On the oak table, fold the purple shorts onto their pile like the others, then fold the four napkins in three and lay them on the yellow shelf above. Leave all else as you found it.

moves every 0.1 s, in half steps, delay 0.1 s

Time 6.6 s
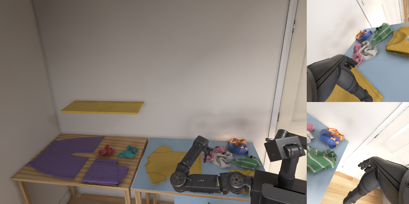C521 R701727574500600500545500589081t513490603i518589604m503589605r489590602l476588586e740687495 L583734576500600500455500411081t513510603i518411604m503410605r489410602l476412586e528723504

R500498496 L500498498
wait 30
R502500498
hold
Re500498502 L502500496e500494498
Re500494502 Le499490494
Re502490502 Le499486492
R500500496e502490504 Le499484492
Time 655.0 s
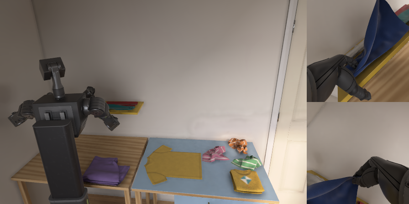C521 R358647701477568570512431571000t512534605i517542605m503539605r489538602l477540592e416683625 L310681700519598511467517407071t512502605i520419605m506419606r492466555l482467550e248662616

R508508499 L504464504t500489500i500512500m500512500e502482516
R508510499496498500500 L501466506502498496500t500489500i500512500m500512500
R508510499 L500474504505494492500t500490500i500505500m500507500
R508510499496498502500 L496480504505492490500t500497500i500505500m500506500
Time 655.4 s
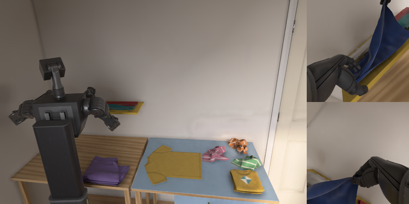C521 R359649701477569569512432572000t512534605i517542605m503539605r489538602l477540592e417683624 L310675701520597511467517407043t513489605i520434605m506433606r492466555l482467550e249659618

R508508499 L492484503507492489500t500497500
R508508499496498502500 L489484505507492489500t500499500
R508510501 L487486507507492489500t500493499i499504499m500504499r500500499l500500499
R508510501496498500500 L485488507507492489500t500499500i500501500m500501500r500501500l501500500
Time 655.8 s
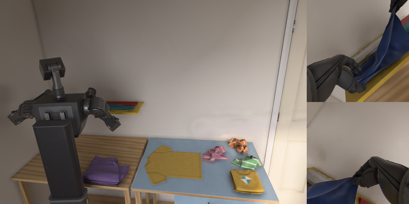C521 R360650701475570567511434574000t512534605i517542605m503539605r489538602l477540592e418684623 L309672702525595516473523407033t513484605i520439605m506439606r492466555l482467550e247659616

R508510501496498500500 L483488508507492489500t500499500
R508508499 L481488508507490487500t500501500r500500501
R508510499496498502500 L479490510507490487500i500499500
R508510499 L477492510507490489500
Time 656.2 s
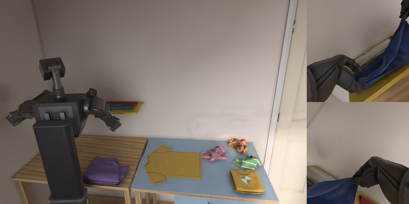C521 R361652702475572565510435576000t512534605i517542605m503539605r489538602l477540592e419684623 L306670704531593521479528406029t513481604i520440605m506440606r492467556l483467550e246660614

R508508499496498502500 L475494512507492489500
R508508499 L473496513507492489500
R508508499498498500500 L471496513507492489500
R508508501498498500500 L475498510507492491500
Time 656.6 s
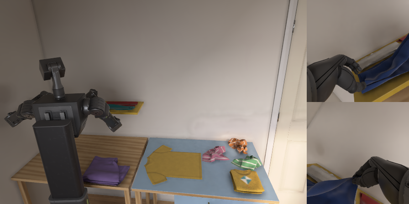C521 R362654702474573563510437577000t512534605i517542605m503539605r489538602l477540592e421684622 L302669707536590526486533407030t513482604i520439605m506440606r492466556l483467550e244660612

R506506499 L479498506507494493500
L490498503
L496498500502498498500
L502498498
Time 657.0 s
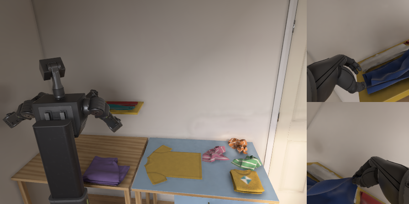C521 R363656702473574562509438578000t512534605i517542605m503539605r489538602l477540592e421685622 L297669709540586531492537408030t513482604i520439605m506440606r492466556l483467550e243661609

hold
hold
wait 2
L506498499498502502500t500499500i500501500m500501500
L512498499496502504500t500494499i500503499m500504499r500500499l500500499
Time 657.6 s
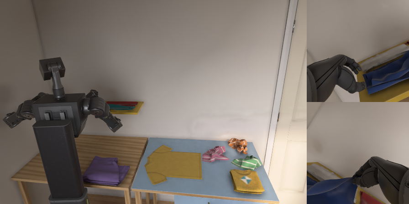C521 R363656702473574562509438578000t512534605i517542605m503539605r489538602l477540592e422685621 L297669709540586532492538408030t513482604i520439605m506440606r492466556l483467550e243661609

L520498500491504507500t500498500i500502500m500502500l499500500
L524498500489506509500t500497500i500502500m500502499
L526500503489506511500t501493499i499504500m499504499r500500498l500500499
L524500502489506511500t500499500i500501500m500501500r500500501l501500500
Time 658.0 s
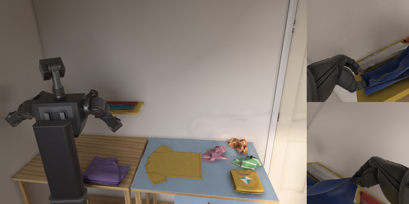C521 R363656702473574562509438578000t512534605i517542605m503539605r489538602l477540592e421685621 L299669709538589527489533406024t513478604i520442605m506443605r492466555l482467550e245660612

L522502500489506511500t500503500m500499500r500500501
R502498498 L522502500487508511500m500497501l500500501
L520504500487508511500
L518504500489506511500
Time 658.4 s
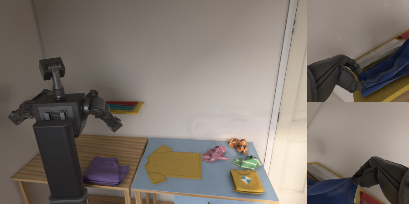C521 R363656702473574562509438578000t512534605i517542605m503539605r489538602l477540592e421685622 L303670710532593518482524405024t513479604i520443605m505443605r492466555l482467550e248659617

L514506499489506511500
L512506499489506511500
L510508499487508511500t500500501
L508510499489506511500
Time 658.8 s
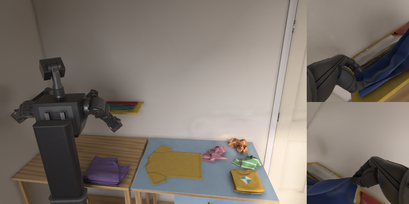C521 R363656702473574562509438578000t512534605i517542605m503539605r489538602l477540592e421685622 L305671710527596510477516404025t513479604i520443605m505442605r492466556l482467550e251658622

L504520498491504507500
L502530498
L502534498
L500530498
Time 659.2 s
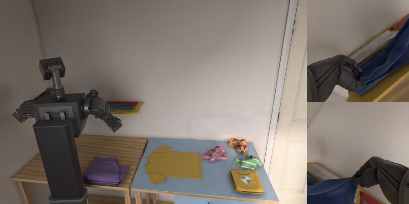C521 R363656703473574562509438578000t512534605i517542605m503539605r489538602l477540592e421685622 L306676710523597504474510404025t513479605i520443605m505442605r492466556l482467550e253657624

L500518496
L502508496
hold
hold
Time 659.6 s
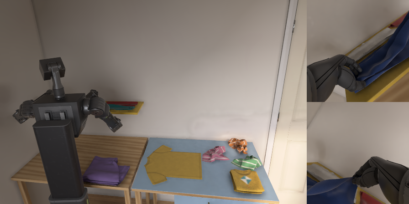C521 R363656702473574562509438578000t512534605i517542605m503539605r489538602l477540592e421685622 L305679710523597504475510404025t513479605i520443605m505442605r492466556l482467550e253659623

hold
L500498498502500502500t500496500i500502500m500503500
L498496498t500494500i500504500m500505500
Lt500494500i500504500m500506500
Lt500494500i500505500m500506500
Lt500494500i500505500m500506500
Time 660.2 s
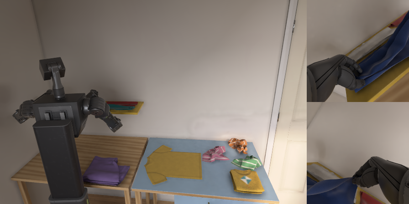C521 R363656702473574562509438578000t512534605i517542605m503539605r489538602l477540592e421685622 L305679710522597505474511404016t513474605i520446605m505447606r492466556l482467550e253659623

Lt500494500i500505500m500506500
L502498498t500494499i500505500m500506499
Lt500494499i500505500m500506499
Lt500494500i500505500m500505500
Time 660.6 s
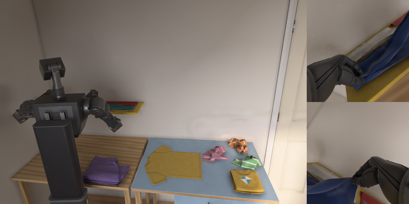C521 R363656702473574562509438578000t512534605i517542605m503539605r489538602l477540592e421685622 L305679710522597505474511404004t513468605i520451605m505453606r492466556l482467550e253659623

Li500506500m500505500
Lt500496499i499507499m500507499
Lt500497498i499507498
Lt500488497i498505498m499506497l500500499
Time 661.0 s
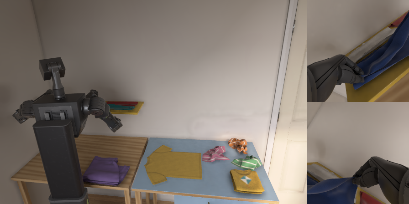C521 R363656702473574562509438578000t512534605i517542605m503539605r489538602l477540592e421685622 L305679711522597505474511404000t513468606i521456606m506456607r492466556l482467550e253659623

L502496496t501480495i498506498m499507496r500500498l500500498
L502494496t502475492i497506497m499509494l501500498
L502490496t502475492i497508497m498512494r500500497l501500498
L502488496t502476492i497511496l501500498
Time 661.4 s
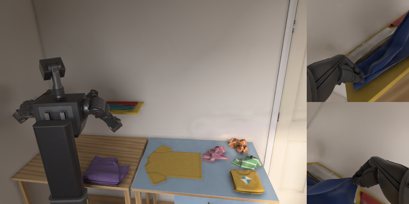C521 R363656702473574562509438578000t512534605i517542605m503539605r489538602l477540592e421685622 L305679710522597505474511404000t513468606i520458606m506457607r492466554l482467549e253659623

L501484494r500500498l500500498
L501480494r500500498l500500498
L501478494t501475492r500500498l500500498
L503478494r500500498
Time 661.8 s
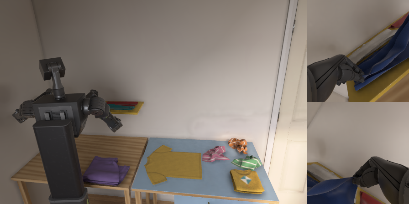C521 R363656702473574562509438578000t512534605i517542605m503539605r489538602l477540592e421685622 L305677710522597505474511404000t513468606i521457606m508457608r492466552l483467547e253658623

L503478494r500500498l500499498
L503482494r500499498
L502486496
L502492496l500499499
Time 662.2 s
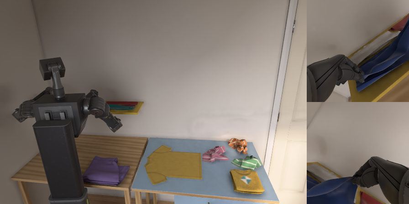C521 R363656702473574562509438578000t512534605i517542605m503539605r489538602l477540592e421685622 L305673710522597505475511404000t513467606i521457606m508457608r492467549l482467544e252657624

Lr499499499
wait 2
Lr500499499
L500496498502500500500
R504500498 L500494498506498499500
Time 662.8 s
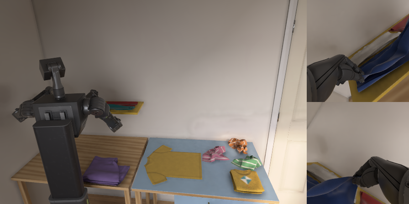C521 R363656702473574562509438578000t512534605i517542605m503539605r489538602l477540592e421685622 L305672709522597505474511404000t513467606i521457606m508457608r492465547l482465543e252657624

R504502498 L500490500510496497500
R506504499498502500500 L498488502517496494500
R506506499 L498484504521496492500
R506506501500504502500 L496484504523494490500
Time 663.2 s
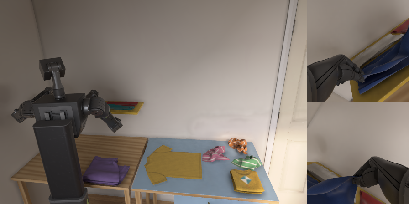C521 R363656703474574562509438578000t512534605i517542605m503539605r489538602l477540592e422685621 L305670710525596512477518404000t513467606i521457606m508457608r492464547l482465543e251657622

R506506501 L498484504523494490500
R506506501e506498501 L498484504523494490500
R508506501500502500500 L497484506523494492500
R508506501 L497486506521494492500
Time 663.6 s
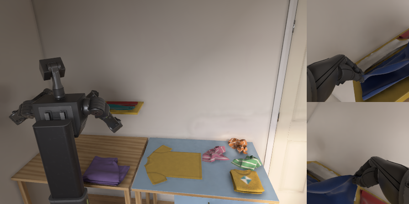C521 R364658703474574562511438578000t512534605i517542605m503539605r489538602l477540592e422685621 L304668712529592526481532407000t513468606i521457606m508457607r492464547l482465543e249659619

R508504501500504500500 L497484506521494492500
R506504501 L500484504523494490500
R506506501 L498484504523494490500
R506506499500502500500 L498486504523494490500e497514486
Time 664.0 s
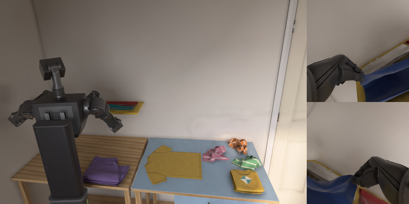C521 R365659704475574562512439578000t512534605i517542605m503539605r489538602l477540592e422685621 L303665714533586539487545412000t513468606i521458606m507457607r492464547l482465543e248662616

R506504499 L498486504521494492500
R506502499500502500500 L500488502517496494500
R504502500500502500500 L500492500513496495500
L502496498
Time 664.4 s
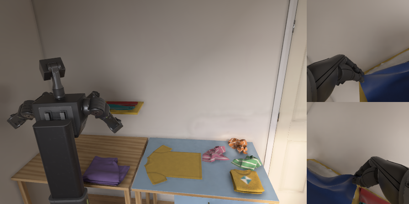C521 R366660704476574563513439578000t512534605i517542605m503539605r489538602l477540592e423686620 L302663715535580549492555417000t513468606i521458606m507457607r492464547l482465543e248664613

L502498498
R502498496
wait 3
R504498502 L504498500
R503500508 L503498506
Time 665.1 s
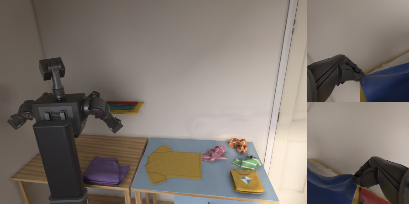C521 R366660704476574563514439578000t512534605i517542605m503539605r489538602l477540592e422686620 L302662715535578552493557418000t513468606i521458606m507457607r492464547l482465543e248665612

R506500517498500500500 L505498515498502500500
R508500525 L504500520
R509500529496500502500 L504502524498502502500
R509502533 L503502526498502502500
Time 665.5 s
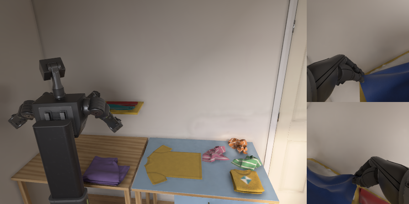C521 R366660707476575562513439578000t512534605i517542605m503539605r489538602l477540592e422685621 L303662718536578551492557418000t513468606i521458606m507457607r492464547l482465543e249665614

R509502533496500502500 L503502526496502502500
R509504531496500502500 L503502526496502500500
R509504531496500502500 L503502526496502500500
R509504531496500502500 L505504527
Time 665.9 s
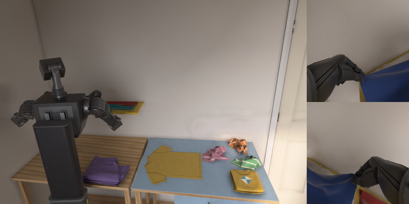C521 R367661714476576560514442580000t512534605i517542605m503539605r489538602l477540592e421683624 L303663723536580549491555417000t513468606i521458606m507457607r492464547l482465543e252663618

R509506531494500501500 L506504525498502502500
R509504529 L506506525496502502500
R509508529494500501500 L506506525496504502500
R509510527494500501500 L506508523
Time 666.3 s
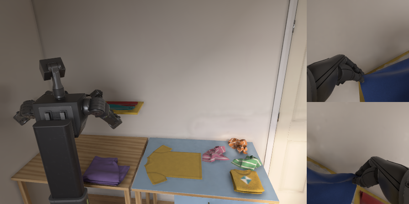C521 R368662719475578558514444582000t512534605i517542605m503539605r489538602l477540592e421680627 L303664728536581547490553416000t513468606i521458606m507457607r492464547l482465543e254662622

R507512529494500501500e500480516 L506510523496502500500
R507516527494500501500e508476519 L506512523496502500500
R507520527494500501500e514472519 L504514522496504502500
R509520527494500501500e508476517 L506516521496504502500
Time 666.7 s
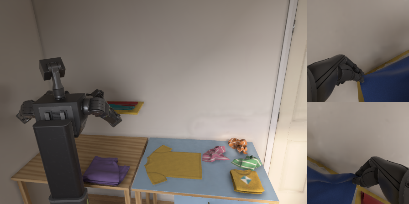C521 R369665725475580554514448584000t512534605i517542605m503539605r489538602l477540592e421677629 L304667733537582543488551415000t513468606i521458606m507457607r492464547l482465543e258661626

R508520525494500501500e501480514 L506516519496504502500
R508520521494500501500 L504516517496502502500
R507516515494500501500 L505512513496502500500
R505512511 L503508508
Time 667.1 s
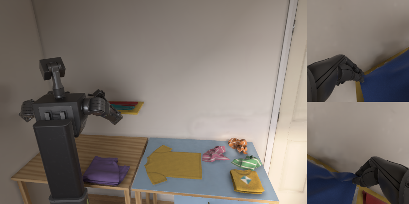C521 R370669730474582551515451586000t512534605i517542605m503539605r489538602l477540592e422674632 L305670737538584540485548413000t513468606i521458606m507457607r492464547l482465543e261659629

hold
L502500500500500502500
hold
L502498496
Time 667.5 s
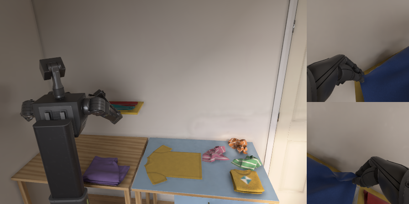C521 R371671732473583549515453587000t512534605i517542605m503539605r489538602l477540592e421673632 L305671738538584539485547413000t513468606i521458606m507457607r492464547l482465543e262659631

hold
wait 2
R501496494 L501498494502500498500
R499494490502502500500 L499496490
R500492484504502498500 L499496486504500498500
